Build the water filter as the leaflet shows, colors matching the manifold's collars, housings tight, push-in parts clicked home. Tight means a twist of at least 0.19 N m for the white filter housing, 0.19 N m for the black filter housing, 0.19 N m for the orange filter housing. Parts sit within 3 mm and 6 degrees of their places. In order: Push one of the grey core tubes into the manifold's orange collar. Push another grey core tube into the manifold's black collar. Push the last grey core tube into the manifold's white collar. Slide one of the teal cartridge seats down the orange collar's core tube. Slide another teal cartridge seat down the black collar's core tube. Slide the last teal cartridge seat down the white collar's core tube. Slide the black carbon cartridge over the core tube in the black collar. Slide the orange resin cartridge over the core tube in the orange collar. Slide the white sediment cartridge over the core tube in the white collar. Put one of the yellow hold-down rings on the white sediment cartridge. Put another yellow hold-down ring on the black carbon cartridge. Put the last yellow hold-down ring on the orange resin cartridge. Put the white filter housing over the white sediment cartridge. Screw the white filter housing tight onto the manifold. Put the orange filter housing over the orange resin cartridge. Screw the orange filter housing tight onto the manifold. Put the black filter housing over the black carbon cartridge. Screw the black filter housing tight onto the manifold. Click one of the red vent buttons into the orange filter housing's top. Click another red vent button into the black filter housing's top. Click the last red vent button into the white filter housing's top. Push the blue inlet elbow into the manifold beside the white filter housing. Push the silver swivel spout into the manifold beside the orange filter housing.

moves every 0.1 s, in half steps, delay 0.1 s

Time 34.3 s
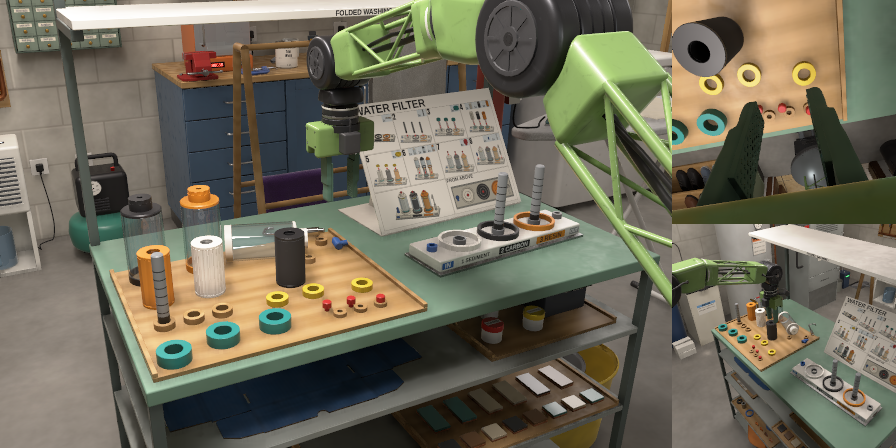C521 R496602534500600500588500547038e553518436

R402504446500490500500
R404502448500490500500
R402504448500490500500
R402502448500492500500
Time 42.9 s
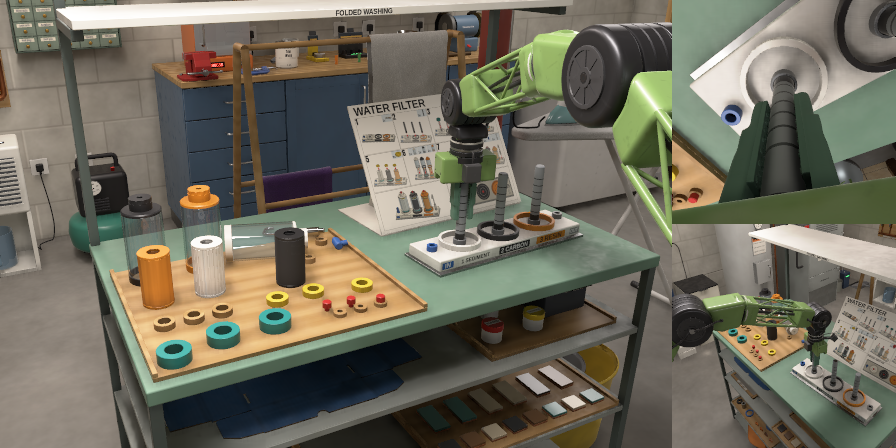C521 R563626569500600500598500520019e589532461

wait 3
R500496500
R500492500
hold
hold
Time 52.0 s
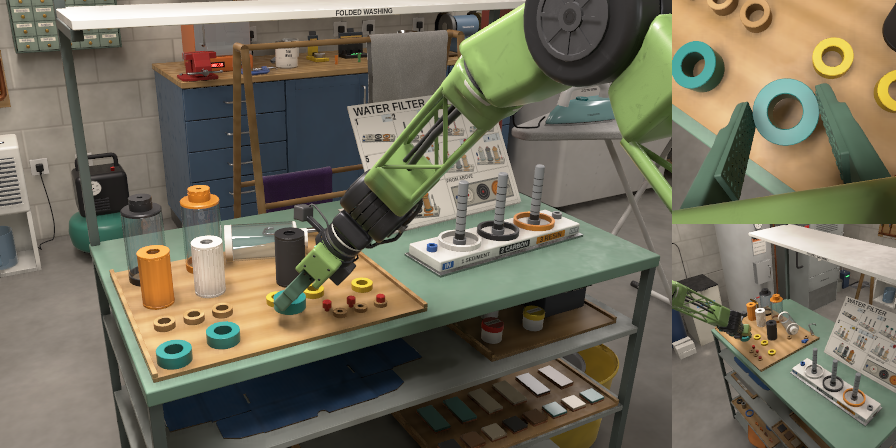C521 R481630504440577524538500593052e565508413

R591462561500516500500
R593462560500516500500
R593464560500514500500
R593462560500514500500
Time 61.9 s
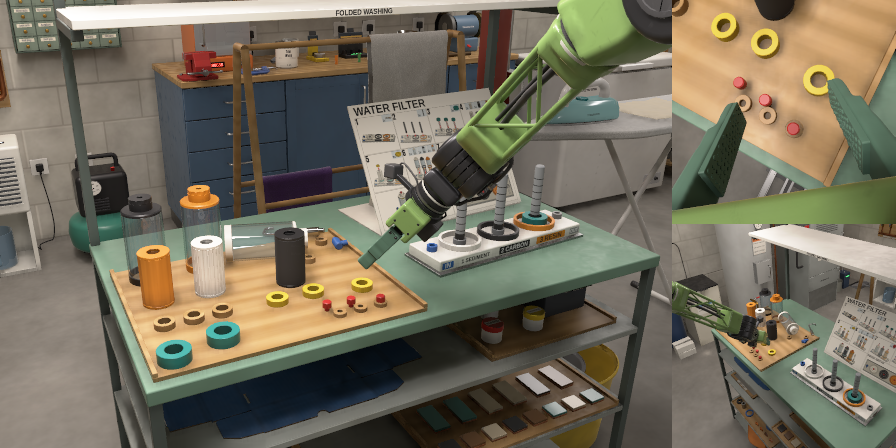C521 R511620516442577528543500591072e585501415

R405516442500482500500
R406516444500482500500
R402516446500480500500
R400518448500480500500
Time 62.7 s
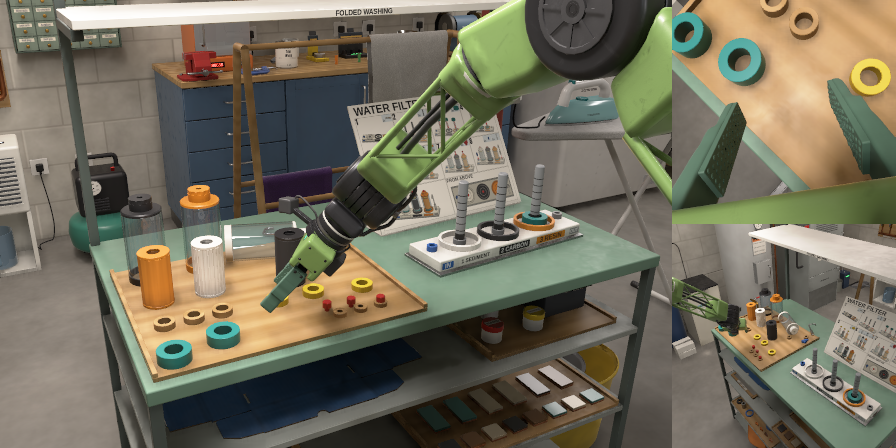C521 R467628492437577510515500599072e559509410

R415520461498486500500
R441528474500490500500
R466524487
hold
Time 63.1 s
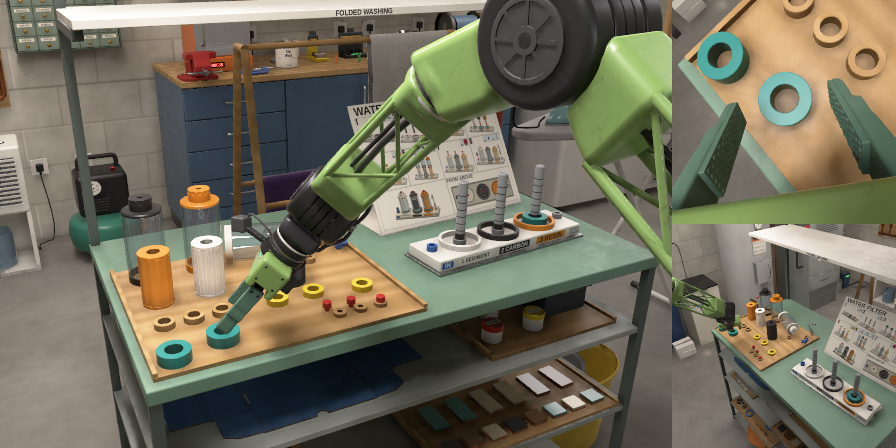C521 R453633486437577504507500600072e550515409

hold
hold
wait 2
R500502500
hold
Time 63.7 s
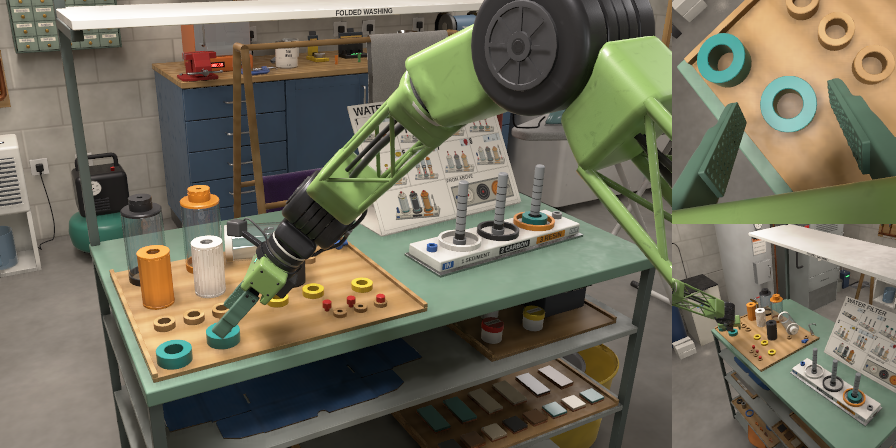C521 R453633486436577504507500600072e550515409

hold
hold
R494512503
R490524503
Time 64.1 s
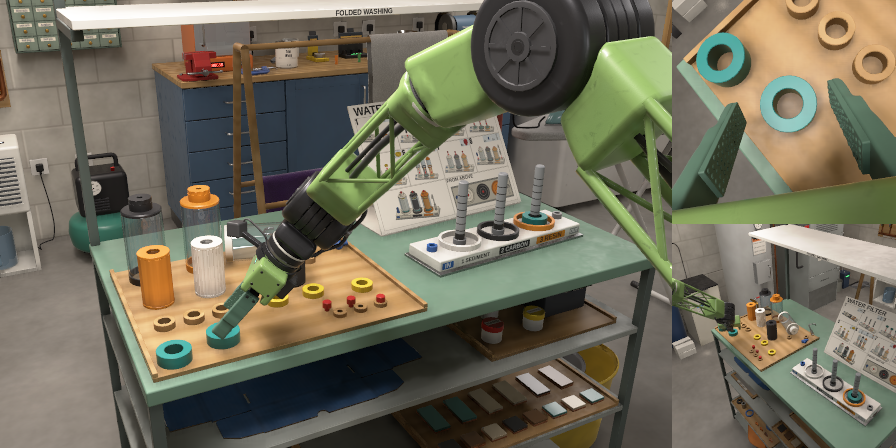C521 R453633486436577505507500600072e550515410

R488528503
R492520501500500502500
R496512500
hold
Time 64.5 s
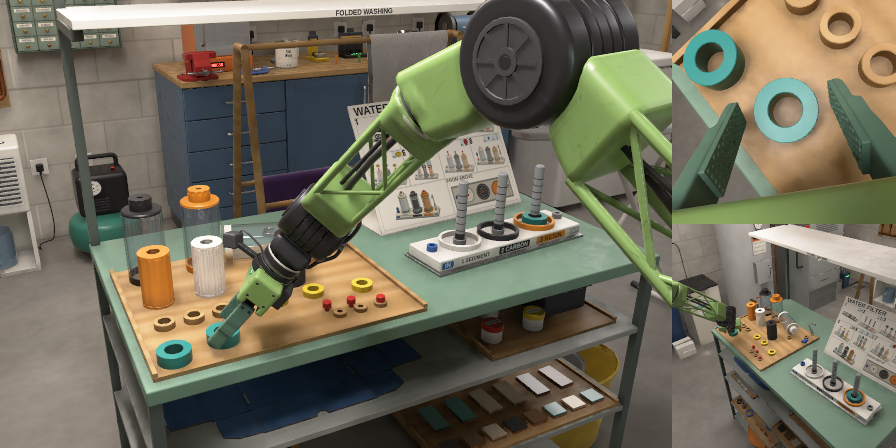C521 R451638486436577504507500600072e548519411

hold
R500500500500500500469
hold
hold
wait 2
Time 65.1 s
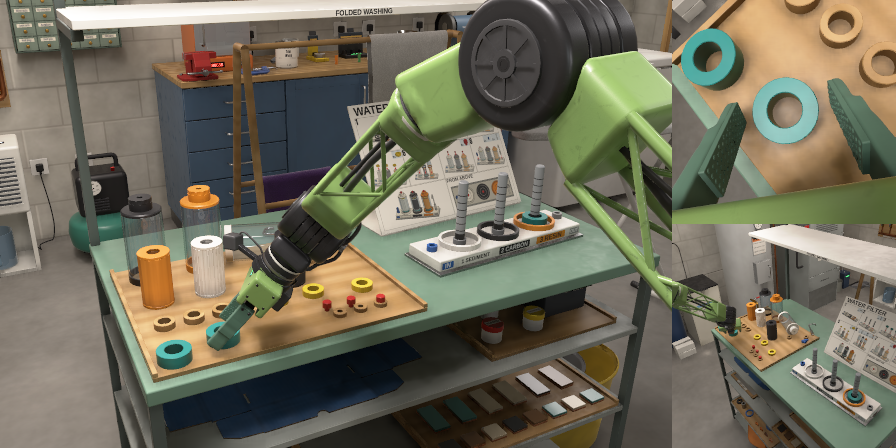C521 R451639486436576504507500600072e547519411

hold
hold
hold
hold
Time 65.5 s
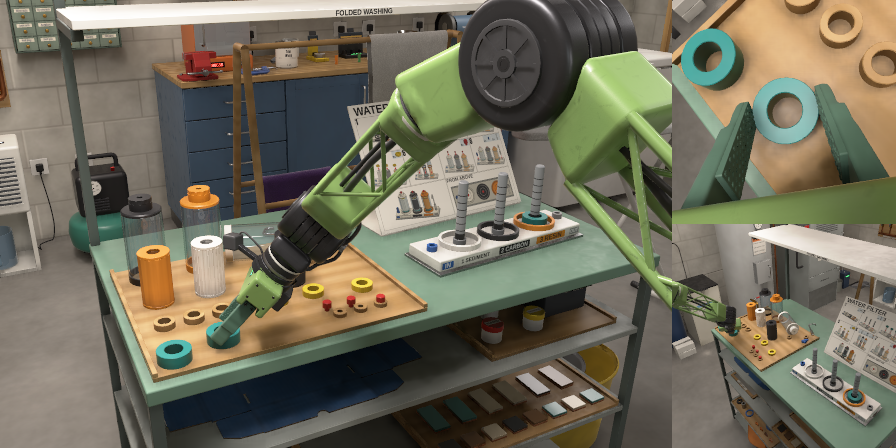C521 R451639486436576504507500600051e547519411

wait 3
R500490500
R504478504
R526464519500504500500
R550456539500508500500
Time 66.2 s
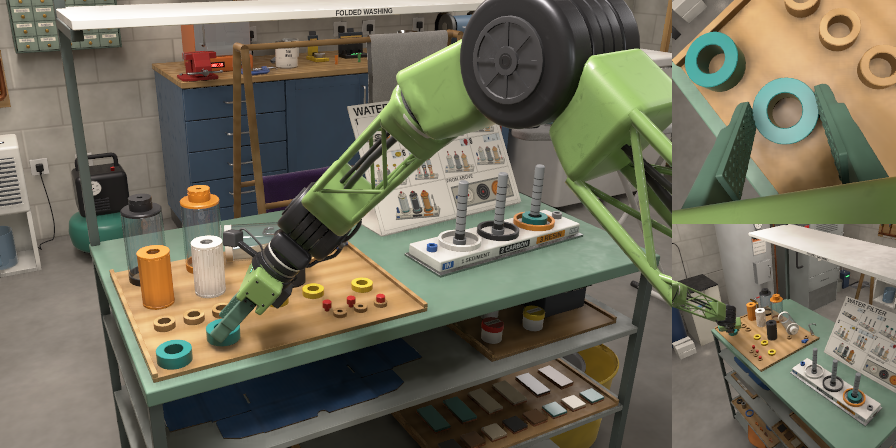C521 R451636486436576504507500600051e548518411

R572454555500512500500
R581460562500514500500
R585466565500516500500
R587464563500514500500
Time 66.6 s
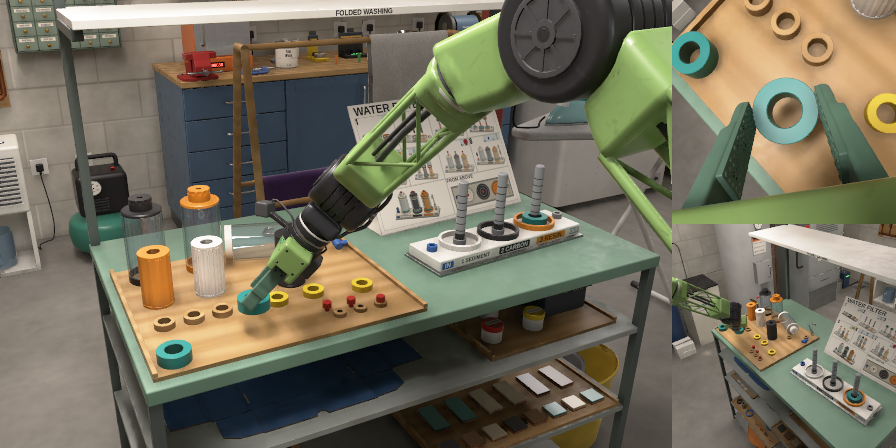C521 R467627499436576510517500599051e561511413

R585462563500514500500
R585464565500516500500
R585464565500516498500
R587462563500516498500
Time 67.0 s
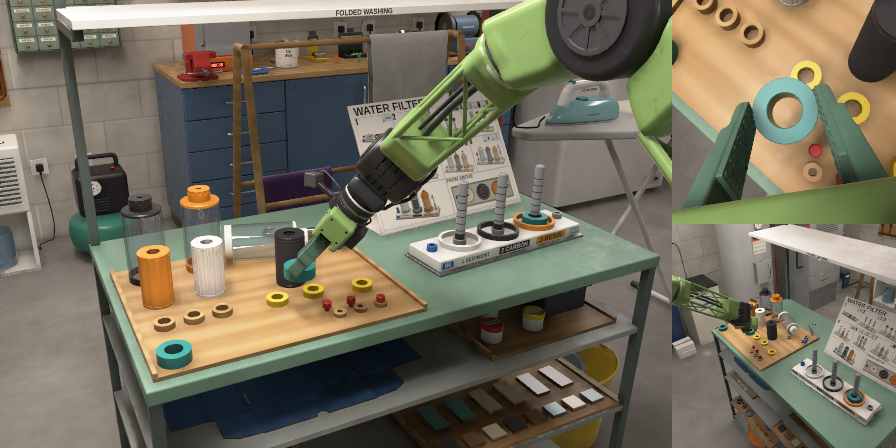C521 R486619512438576517527501596051e572507416

R587464563500514500500
R587466565502514500500
R585466565502516500500
R585464563500516500500
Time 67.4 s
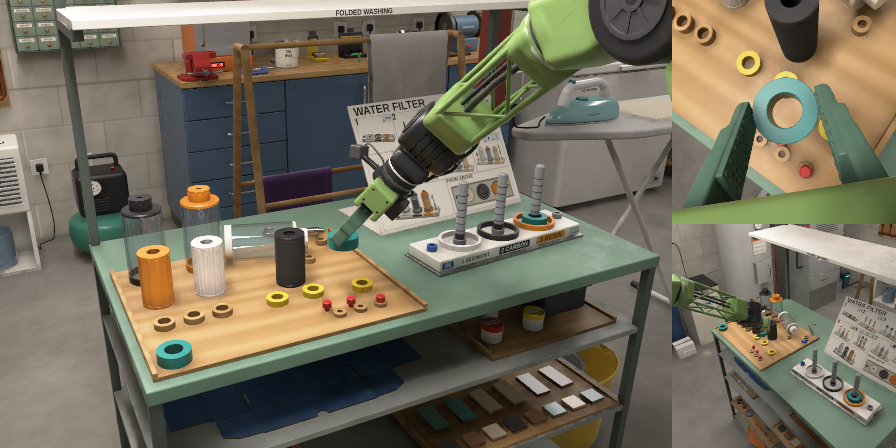C521 R502612525440577523536500593051e581506418

R587464563500516500500
R587464565500514500500
R587464563500514500500
R587468565500516500500
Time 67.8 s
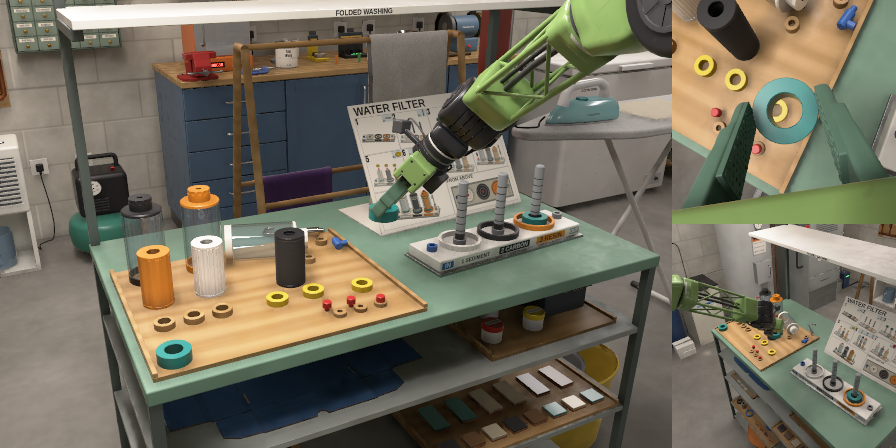C521 R523603540443577530548500588051e593505423

R587470565500516500500
R588472567502516500500
R592478567502516500500
R591482565500516500500
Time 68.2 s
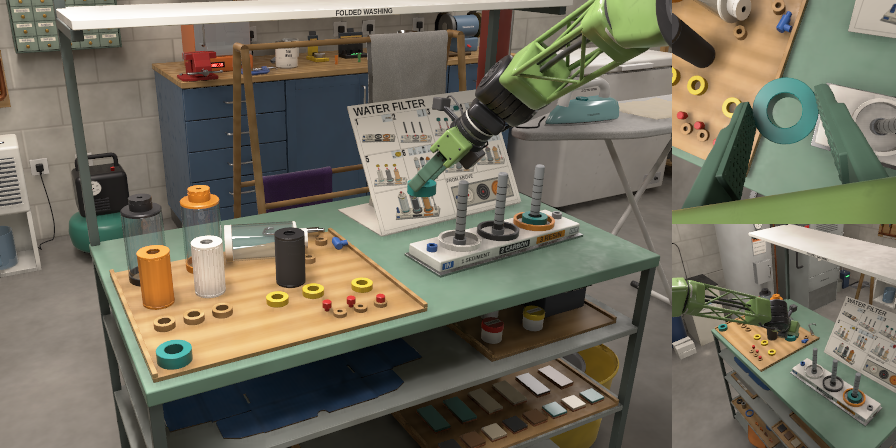C521 R540598552447577536556501583051e600506426

R592486567500514500500
R592488569500514500500
R592494569502516500500
R592500567502516500500
